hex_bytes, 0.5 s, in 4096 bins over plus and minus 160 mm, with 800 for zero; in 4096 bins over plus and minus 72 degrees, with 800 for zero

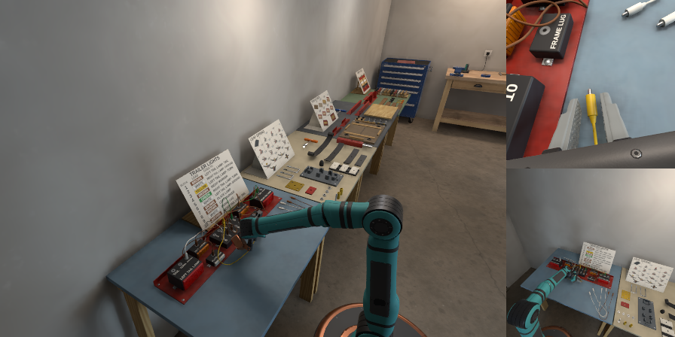R 8 1021 1139, 16 72 68, 97 -1 -23, 25. Base. Camera 1859, -1 49 87, 100 1 0

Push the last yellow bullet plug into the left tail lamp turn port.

7F880580F800800800FFC800800800
